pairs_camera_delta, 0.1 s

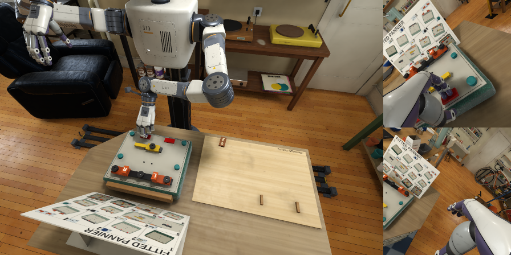R -465 -262 623, 1 62 78, -21 76 -61, 96, tips 15 -12 123, 21 106 124, 4 106 125, -13 107 122, -28 104 102. L -218 17 860, 0 64 76, 20 -75 63, 27, tips 15 -25 125, 23 -66 125, 6 -67 124, -10 -40 66, -21 -39 59. Base. Camera 772, -1 -62 -78

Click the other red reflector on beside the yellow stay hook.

R: position x=-1 y=+2 z=-1 rotation rx=+0.1 ry=+0.1 rz=+0.0 | L: position x=+3 y=+4 z=+7 rotation rx=+1.5 ry=+0.8 rz=-0.4 grip=+4 thumb thumb_x=+0 thumb_y=+0 thumb_z=+0 index index_x=+1 index_y=-5 index_z=+2 middle middle_x=+0 middle_y=-4 middle_z=+2 ring ring_x=+0 ring_y=+0 ring_z=+0 little little_x=+1 little_y=+0 little_z=+0 | base forward=+0 left=+0 turn_left=+0.0
